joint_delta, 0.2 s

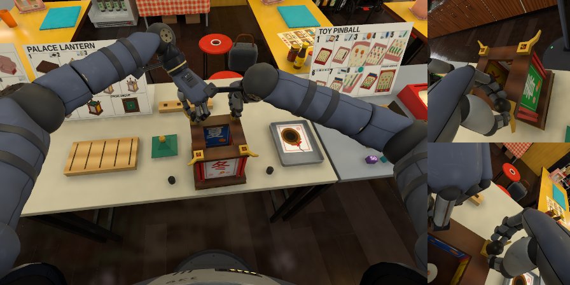R joints 63 31 -71 106 37 -82 61, 560 -70 217, -1 -1 -100, 99 13 -1, 22, tips 15 28 124, 24 65 125, 6 64 125, -10 43 56, -22 42 51. L joints 75 21 -78 64 112 -88 -87, 543 59 217, 0 1 -100, 62 78 1, 22, tips 15 -28 124, 24 -65 125, 6 -65 125, -10 -42 56, -22 -42 51. Torso joints 794. Base. Head 0 56. Camera 122 -1 693, 56 0 -83, 0 -100 0

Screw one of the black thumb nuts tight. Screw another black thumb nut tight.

R529558480474665683211511t500493500i500508500m500508500r500499502l501500501 L491594486647462685762512t500508500i500492500m500492500r500501502l500501501 B500500500
